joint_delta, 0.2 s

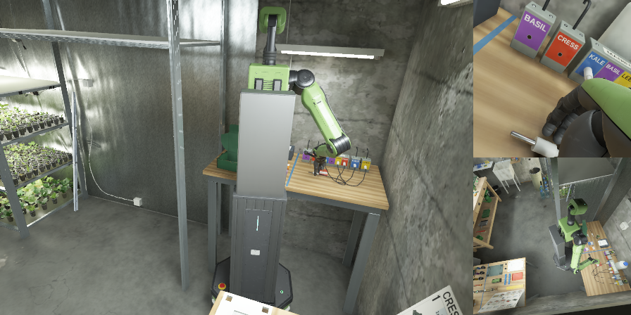R joints -34 32 102 -35 51, 294 -357 895, 4 4 -100, 92 -40 2, 25, tips 15 27 124, 24 67 125, 7 67 125, -10 41 66. Torso joints 936. Base. Camera -1360 40 1688, 91 6 -40, 8 -100 4

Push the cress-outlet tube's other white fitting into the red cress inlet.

R502500495502498496t500504500i500497500m500496500r500500500
